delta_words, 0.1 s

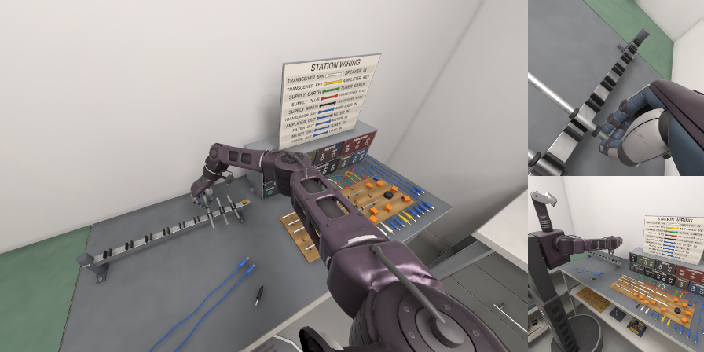R -211 503 405, 2 100 -3, -89 1 -46, 4, tips 13 29 105, 20 46 105, 5 45 105, -9 35 48, -18 35 44. Base. Head -28 42. Camera 1458, 0 67 74, 100 0 0

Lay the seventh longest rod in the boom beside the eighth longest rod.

R left 1 down 9 close 4t501510497i499496499m500496498r500500500l500500500 B500500500 E501500
